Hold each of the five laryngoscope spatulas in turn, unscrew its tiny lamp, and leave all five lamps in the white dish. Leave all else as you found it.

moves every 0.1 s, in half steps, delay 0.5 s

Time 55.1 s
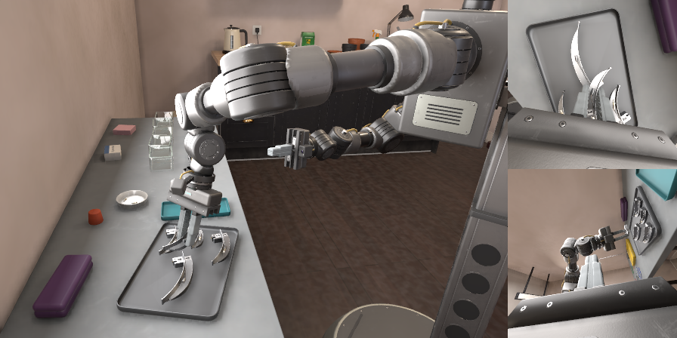C524 R516591483426486434497599483000e620604564 L471621417483595474412497548015e506526390

L508554490
L503542499500500500510
L502522501502500501504
L500508500
hold
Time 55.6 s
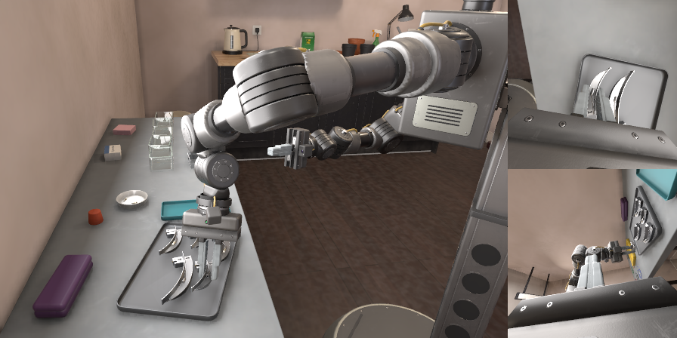C524 R516591483426486434497599483000e619604564 L485629397496593464401500510015e512528380

hold
hold
hold
L501468503
L503440511
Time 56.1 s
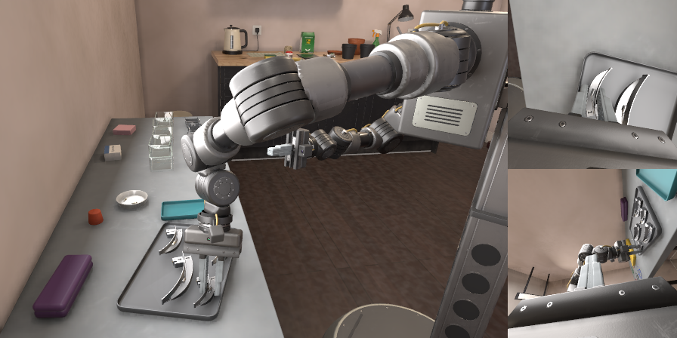C524 R516591483426486434497599483000e620604564 L485635397497593465400500509019e511531382

L508438553497500501500e481466525
L515456600496498501503e449464582
L519478633e433466625
L519494637494496498500e440480636
L516500615e456490620
L514504585498498499500
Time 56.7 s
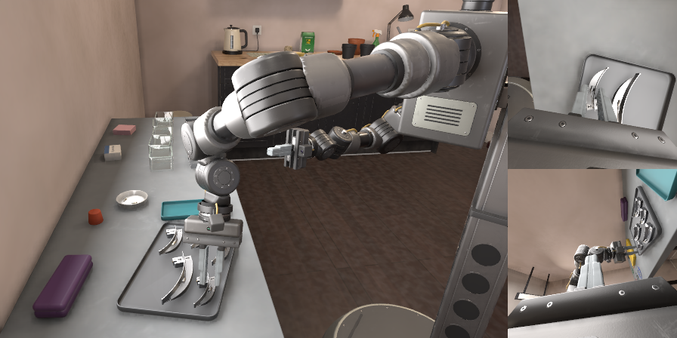C524 R516591483426486434497599483000e619604564 L486627398496594465400500510019e512528380

L510512546
L504522518
L499520502500500500500
L498514499
hold
